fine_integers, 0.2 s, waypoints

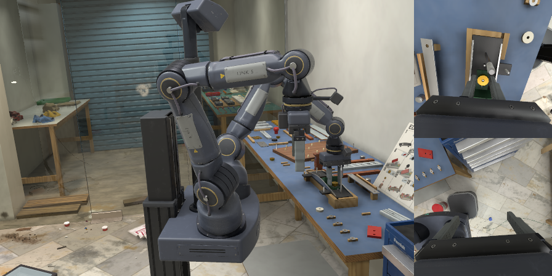R 289 -369 1213, 0 0 -100, 0 -100 0, 110. L 470 237 928, 0 0 -100, -96 -28 0, 31. Base. Camera 228 -1295 1499, -16 96 -24, 99 15 -6
28872,-36927,121291,31415,1,-28,11000,47019,23674,92801,-25155,18805,-70,3057,0,0,0

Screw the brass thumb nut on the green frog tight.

28859,-36935,121287,31422,1,-36,11000,47038,23652,92818,-29004,12032,-40,3057,16,-6,0
